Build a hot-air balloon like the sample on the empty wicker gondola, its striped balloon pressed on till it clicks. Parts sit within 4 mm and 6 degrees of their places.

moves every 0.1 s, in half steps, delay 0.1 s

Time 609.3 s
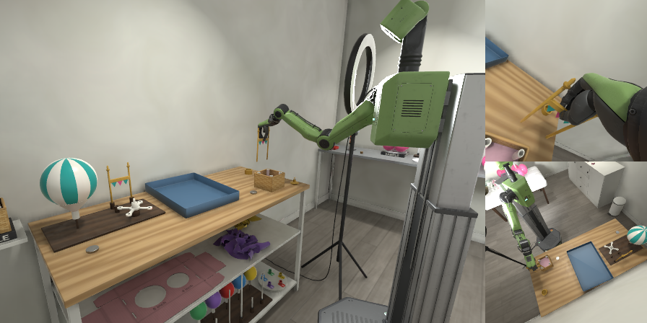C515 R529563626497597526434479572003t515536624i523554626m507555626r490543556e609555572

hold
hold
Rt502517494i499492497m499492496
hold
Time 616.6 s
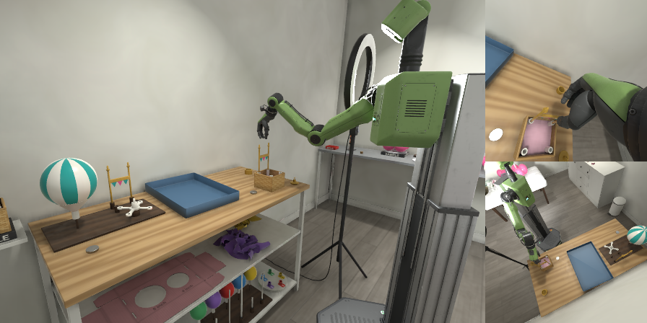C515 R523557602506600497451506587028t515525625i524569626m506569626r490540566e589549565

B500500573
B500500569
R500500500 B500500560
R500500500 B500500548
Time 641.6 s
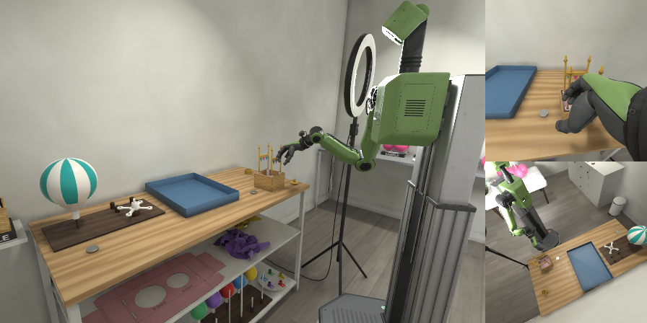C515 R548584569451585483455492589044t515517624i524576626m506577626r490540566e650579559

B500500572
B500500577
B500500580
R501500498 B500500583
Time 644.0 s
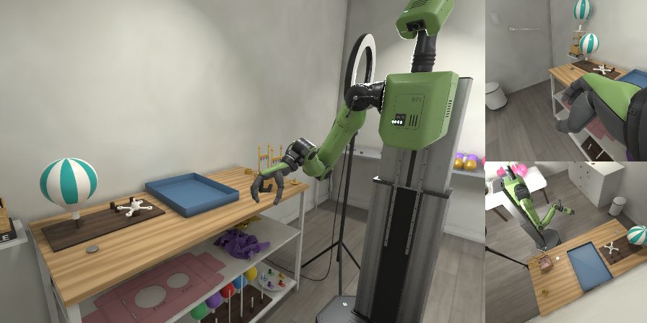C515 R518584443485585450402492516044t515517624i524576626m506577626r490540566e585579520

B532499481
B539499478
R499500502 B546499476
B553499471
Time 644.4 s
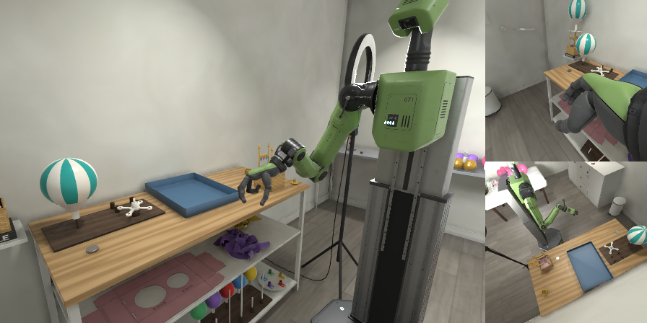C515 R505584441481585451403492522044t515517624i524576626m506577626r490540566e576579514

B558498467
B563498463
B566497461
B570497460
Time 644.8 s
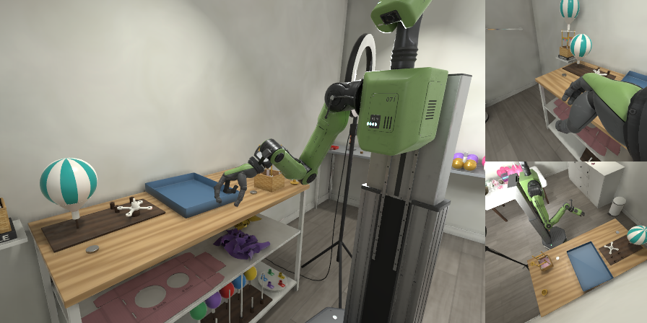C515 R482584440476585453406492532044t515517624i524576626m506577626r490540566e561579505

B573497458
B575497458
B576497456
B576497456
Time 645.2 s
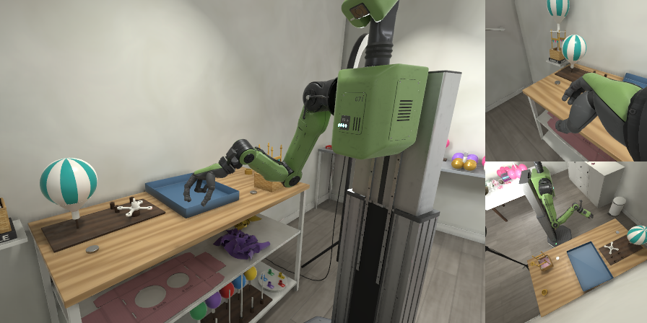C515 R455585442471585457410492544044t515517624i524576626m506577626r490540566e542579497

B575497457
B573497457
B570497459
B568497461
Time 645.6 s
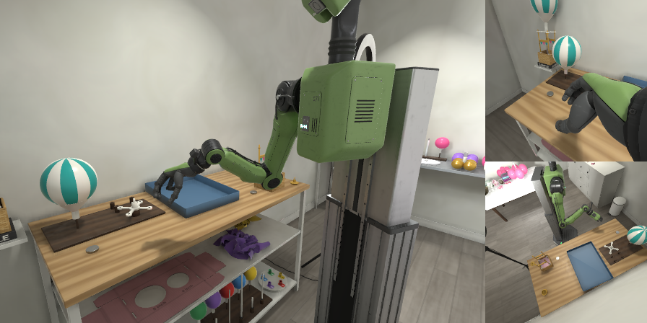C515 R429585447466585461417492555044t515517624i524576626m506577626r490540566e522579491

B564497464
B559498466
B554498470
B548498473
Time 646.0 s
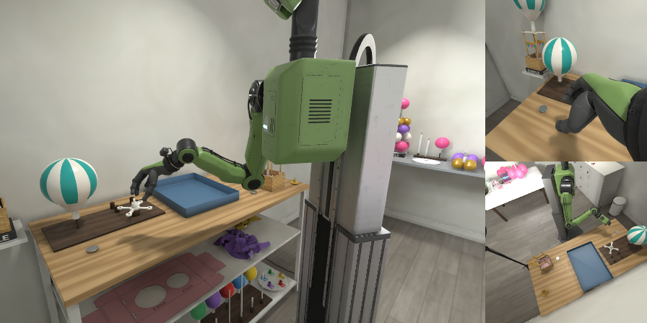C515 R408585454462585464423492563044t515517624i524576626m506577626r490540566e505579488

B542498476
B534499481
R501498498 B527499487
B519499491
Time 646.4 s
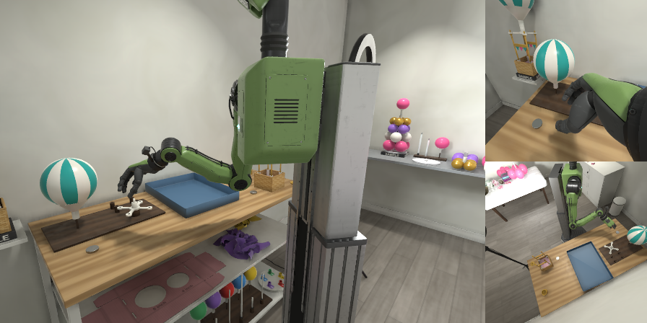C515 R396585459460585467427492567044t515517624i524576626m506577626r490540566e495579487

B512499494
hold
hold
hold
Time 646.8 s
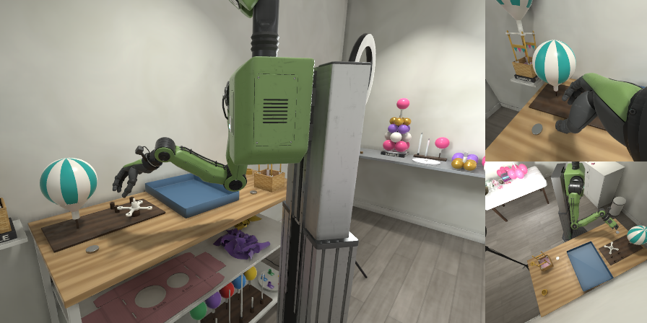C515 R393585459460585467427492568044t515517624i524576626m506577626r490540566e492579487

hold
hold
hold
hold
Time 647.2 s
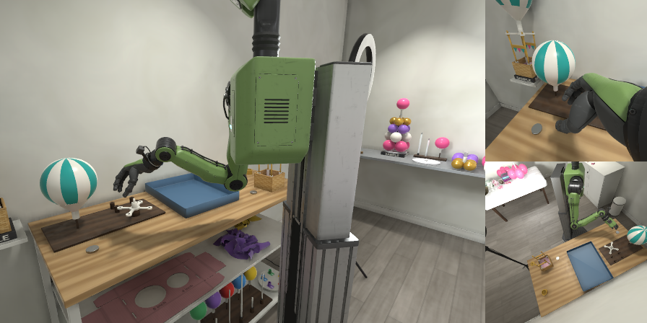C515 R393585460460585467427492568044t515517624i524576626m506577626r490540566e492579487

hold
hold
hold
R495508518498504503500 B500500500
R487516542496508509500
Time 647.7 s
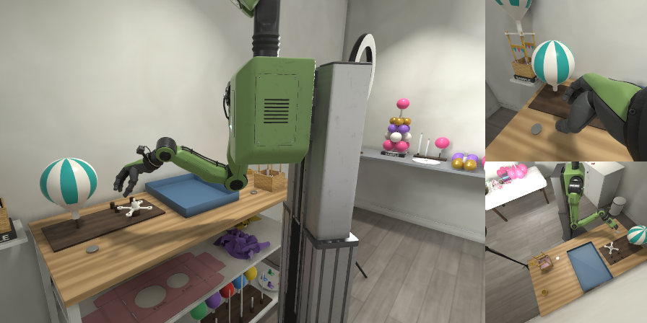C515 R394585460459585467427492568044t515517624i524576626m506577626r490540566e493579488

R482526567494512513500
R479528584490514515500
R477532595486514517500
R477532602482512517500
